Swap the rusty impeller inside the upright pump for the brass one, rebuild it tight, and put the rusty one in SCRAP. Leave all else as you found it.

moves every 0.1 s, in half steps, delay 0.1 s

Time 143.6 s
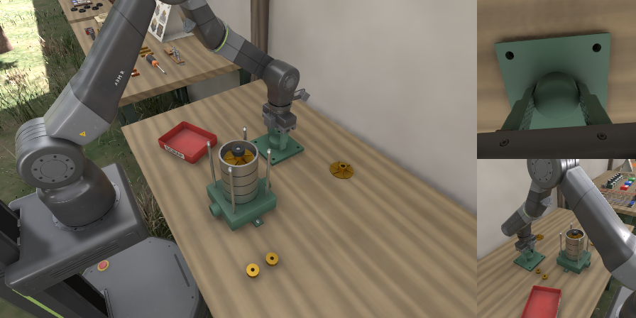C544 R527647419500600500553500415052e466522399

R498504499500500500500
hold
hold
hold
hold
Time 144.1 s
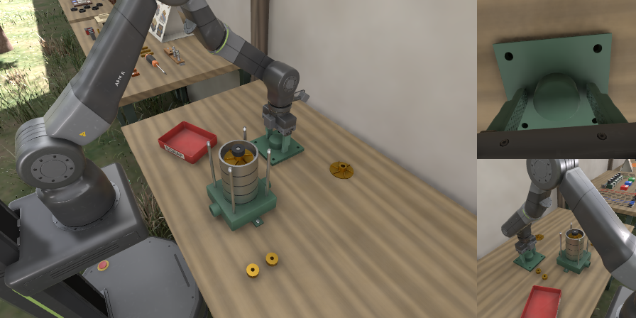C544 R527648419500600500553500415074e466522399

hold
R498476499500518500500
R498452499500540500497
R497422496500562500500
R496404494500578500500
R493394487500588500496
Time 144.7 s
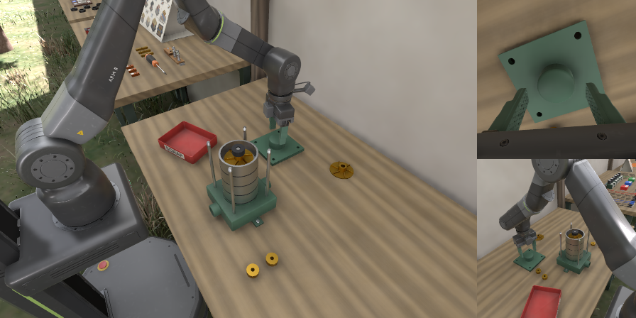C544 R527633418500600500512500401071e460514395

R488394480500592500493
R483396471500592500500
R477400461500592500497
R472408450500594500500
R466418438499594502497
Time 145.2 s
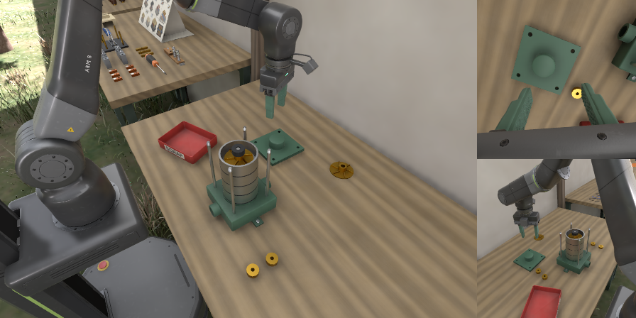C544 R522606410501600500432501426061e446501384

R458432427499592502500
R454444418500592500496
R450458412500592500500
R450470408500592500497
R449482407500592500500
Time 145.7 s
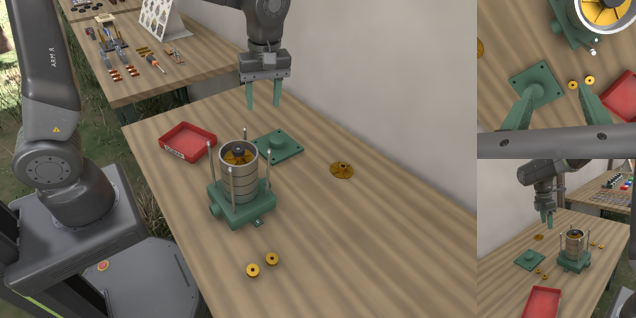C544 R511593390500600500400500495051e433492372

R448492408499590502500
R453500416499582502500
R459510426498574499497
R467530441498568499500
R474548458499564502500
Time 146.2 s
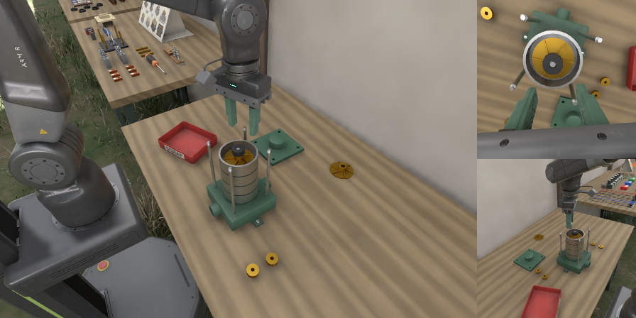C544 R499594366501600500429500571048e420488361

R487552478499554502500
R495544493500542500500
R498524499500522500500
hold
R499498502498500499500
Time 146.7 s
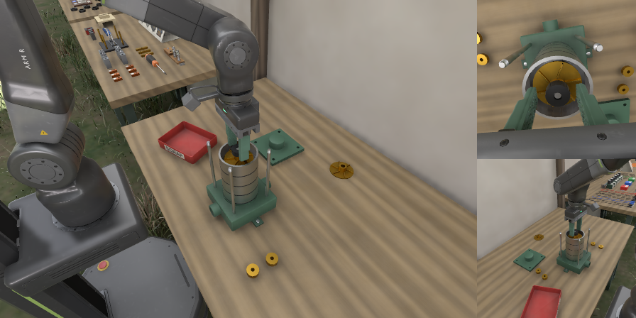C544 R497603363500600500455499589048e424489362

hold
hold
R499502502500500500494
R499506502500500500460
R499504502500500500460
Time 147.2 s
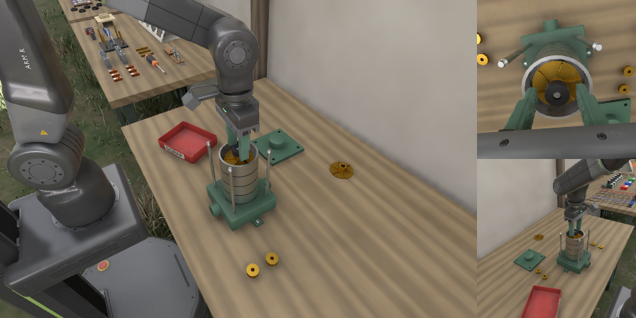C544 R497604363500600500455500589048e424489362

R499500502500500500460
R498498499500500500461
hold
hold
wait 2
R498498499500450500500
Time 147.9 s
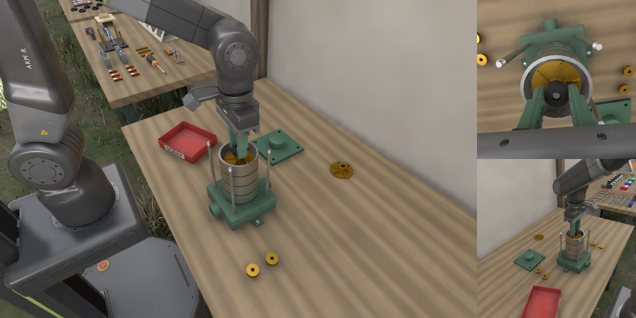C544 R497604364500600500455500589028e424489362

R498498499500400500500
R498498499500380500500
R498498499500380500500
R498498499500380500500
R498498499500380500500
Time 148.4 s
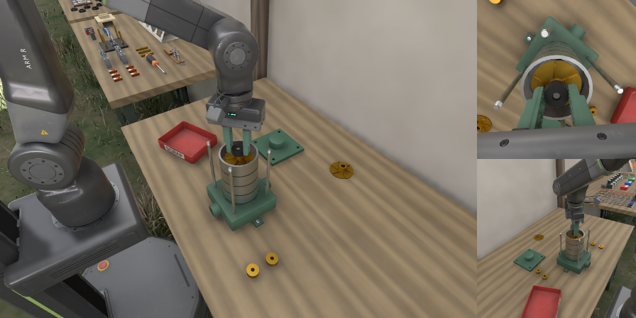C544 R497604364500600500400500507028e424489362

R498498499500380500500
R500498500500380500500
R500498500500378500500
R500498500500378500500
R500498500500380500500
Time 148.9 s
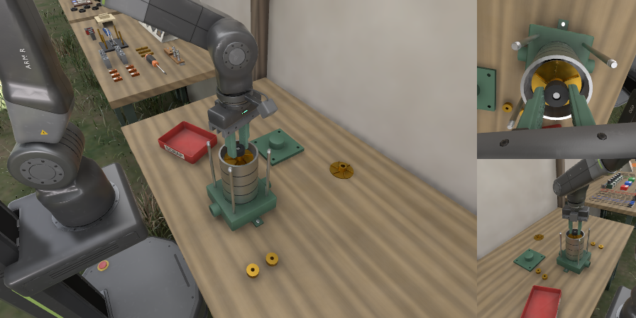C544 R497604364500600500441500419028e424489362

R500498500500380500500
R500498500500380500500
R500498500500380500500
R500498500500380500500
R500498500500380500500
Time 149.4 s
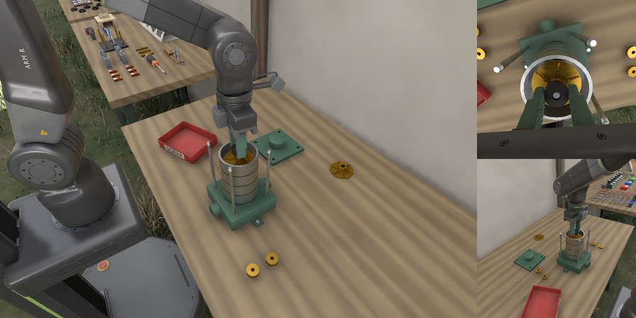C544 R497604364500600500556500417028e424489362

R500498500500380500500
R500498500500380500500
R500498500500380500500
R500498500500378500500
R500498500500378500500
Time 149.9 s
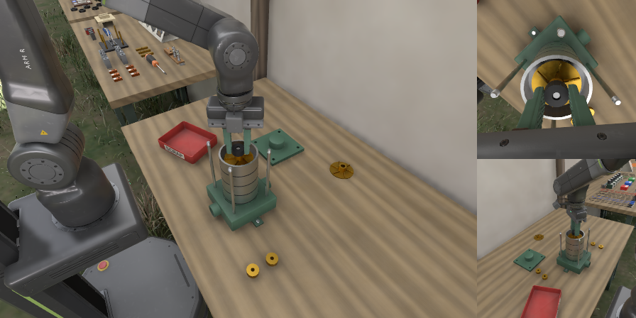C544 R497604363500600500599500515028e424489362

R499498502500380500500
R499498502500380500500
R499498502500380500500
R499498502500380500500
R498498499500388500510
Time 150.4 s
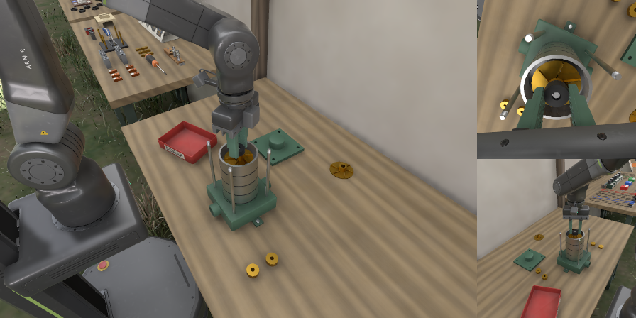C544 R497604364500600500530500596028e424489362

R498498499500430500500
R498498499500474500500
hold
hold
R499500502
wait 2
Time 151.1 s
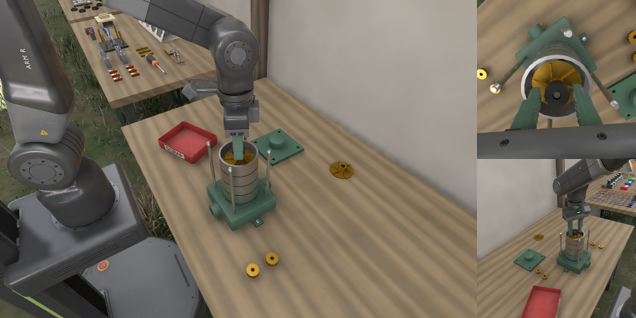C544 R497604364500600500498500600038e424489362

hold
R498500499500550500500
R498500499500600500500
R498498499500618500500
R497498501500620500500
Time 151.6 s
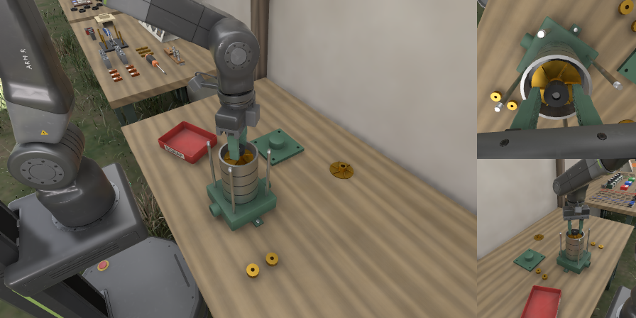C544 R497604363499600500554500584038e424489362

R497498501498620499500
R500500500498620499500
R500500500500620500500
R498500499500620500500
R497498501500620500500
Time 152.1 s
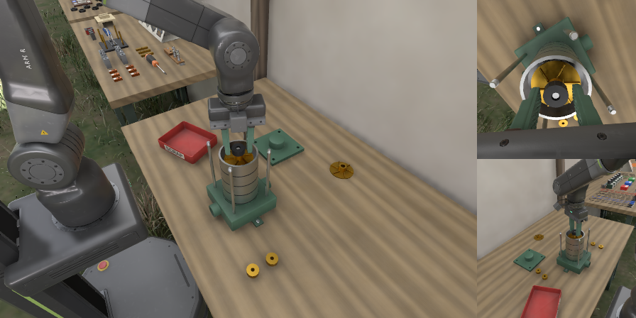C544 R497604363500600500599500488038e424489362

R497498501500620500500
R498500499500620500500
R500500500500620500500
R500500500500620500500
R497498501500620500500
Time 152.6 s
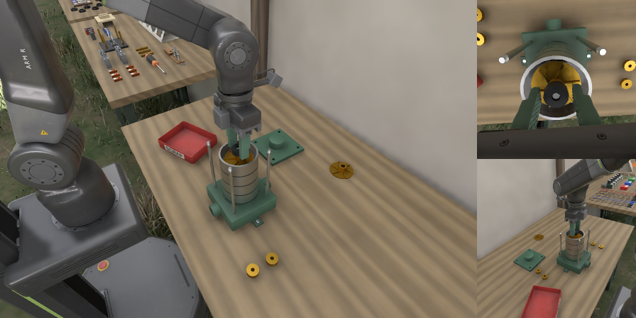C544 R497604364500600500533500406038e424489362

R497498501500620500500
R498498499500620500500
R500500500500620500500
R500500500500620500500
R497500501500620500500
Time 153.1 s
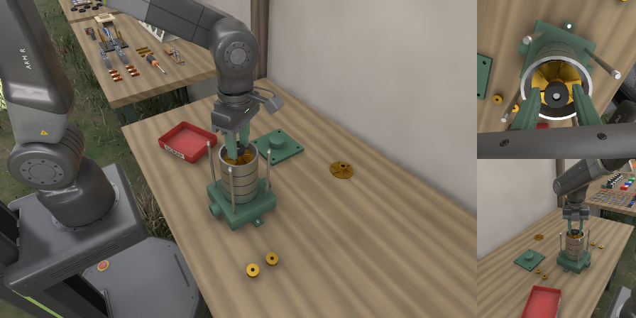C544 R497604364500600500438500422038e424489362

R497498501500620500500
R498498499500620500500
R500498500500620500500
R500500500500622500500
R497500501498620499500
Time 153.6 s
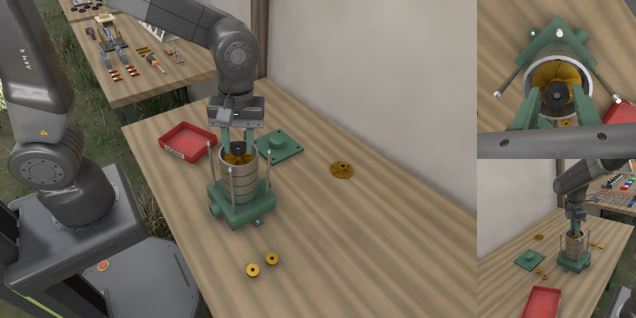C544 R497604364500600500406499533038e424489362

R497500501498620499500
R497498501500612500461
R498498499500570500500
R500498500500526500500
hold
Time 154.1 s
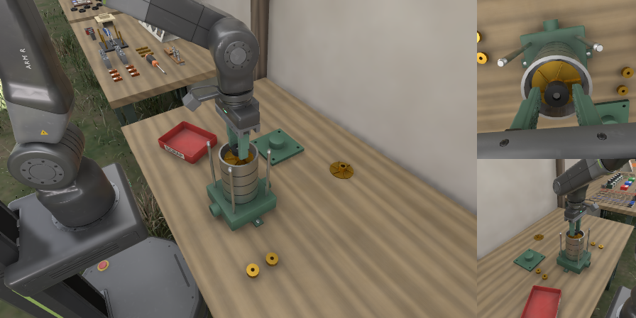C544 R497604364500600500454500589029e424489362

R500500500
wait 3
R500500500501450498500
R500500500501400498500
R500500500500382500500
R500500500500380500500
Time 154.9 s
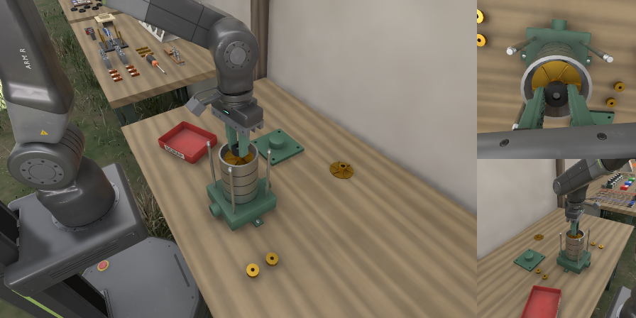C544 R497604364500600500419500559027e424489362

R500500500501380498500
R500500500500380500500
R500500500500380500500
R500500500500380500500
R500500500500380500500
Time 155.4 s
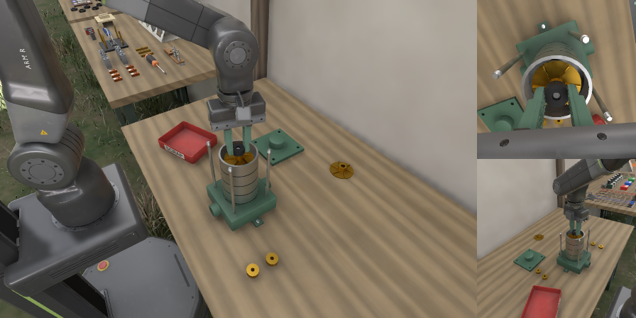C544 R497604364500600500407500463027e424489362

R500500500500378500500
R500500500500378500500
R500500500500380500500
R500500500502380501500
R500500500502380501500
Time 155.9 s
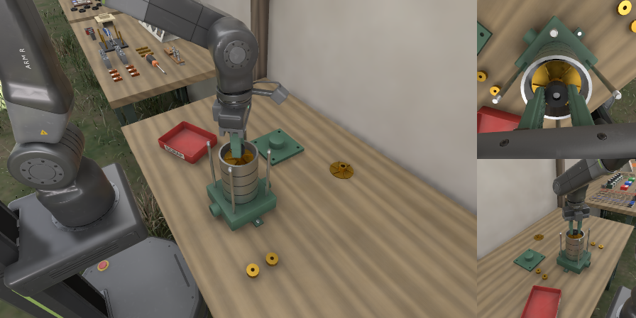C544 R497604364500600500504500400027e424489362

R500500500500380500500
R500500500500380500500
R500500500500380500500
R500500500500380500500
R500500500500380500500
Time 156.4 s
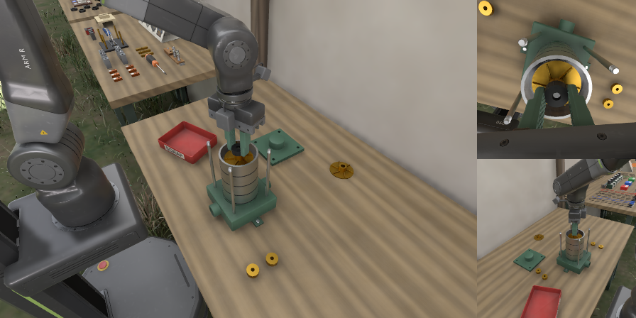C544 R497604364500600500592500460027e424489362

R500500500500378500500
R500500500500378500500
R500500500500380500500
R500500500500380500500
R500500500500380500500
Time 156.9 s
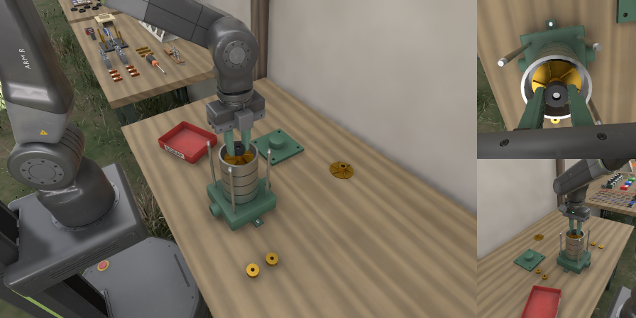C544 R497603364500600500583500556027e424489362

R500500500500380500500
R500500500500388500512
R500500500500430500500
R500500500500474500500
hold
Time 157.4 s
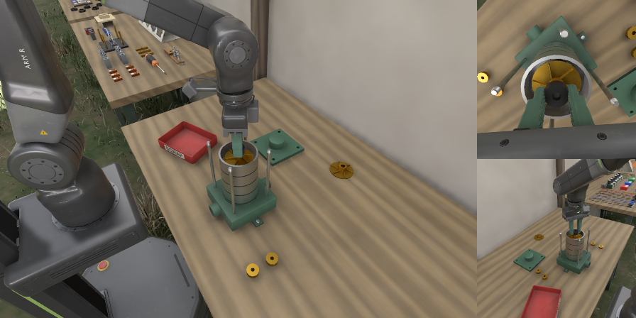C544 R497603364500600500499500600033e424489362

hold
hold
R497498501500550500500
R497498501500600500500
R498500499500618500500
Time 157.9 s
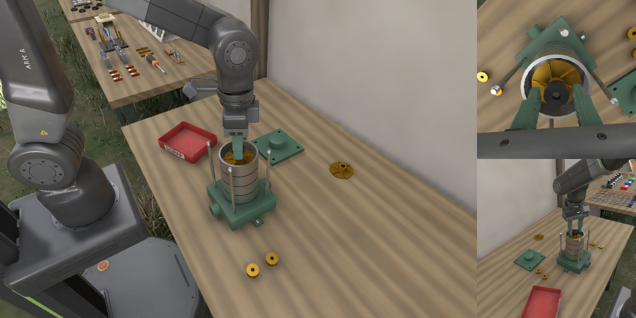C544 R497603364500600500523500597039e424489362

R498500499500620500500
R498500499500620500500
R499498502500620500500
R500498500500620500500
R498500499500620500500
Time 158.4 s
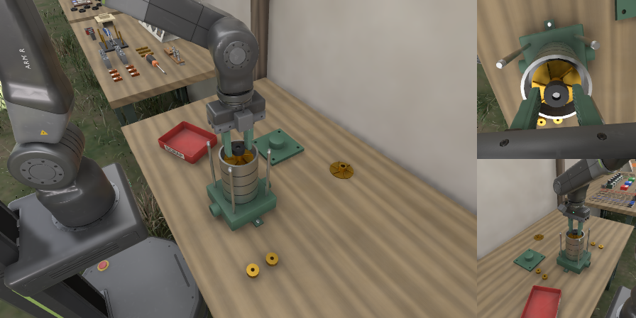C544 R497603364500600501598500522039e424489362

R498500499500620500500
R497498501499620502500
R499498502499620502500
R500500500500620500500
R498500499500620500500
